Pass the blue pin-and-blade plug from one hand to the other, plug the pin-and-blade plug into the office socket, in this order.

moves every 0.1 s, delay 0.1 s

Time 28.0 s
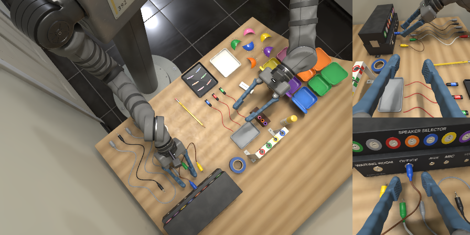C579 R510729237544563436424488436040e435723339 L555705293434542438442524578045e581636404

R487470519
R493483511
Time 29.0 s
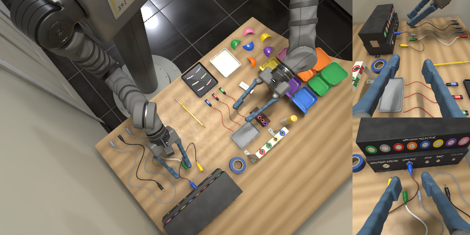C579 R505718245544564436424488436040e434724340 L555705293434542438442524578045e581636404

hold
hold
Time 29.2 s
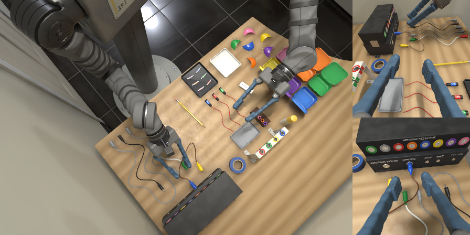C579 R505718245544564436424488436040e434724340 L555705293434542438442524578045e581636404

done
